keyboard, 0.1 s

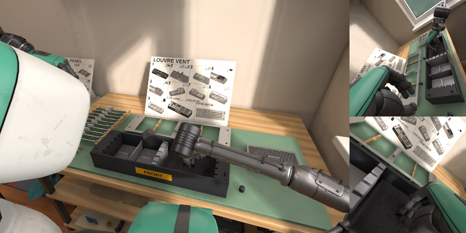R 41 443 431, 1 100 7, 31 -7 95, 0, tips 15 39 124, 24 52 125, 7 53 125, -10 42 56, -22 42 51. L -347 233 542, 20 98 2, -97 20 -13, 14, tips 15 -32 124, 24 -61 126, 7 -61 125, -10 -40 66, -21 -39 59. Base. Camera 499, -1 52 85, 100 1 0

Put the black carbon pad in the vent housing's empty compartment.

R> f2
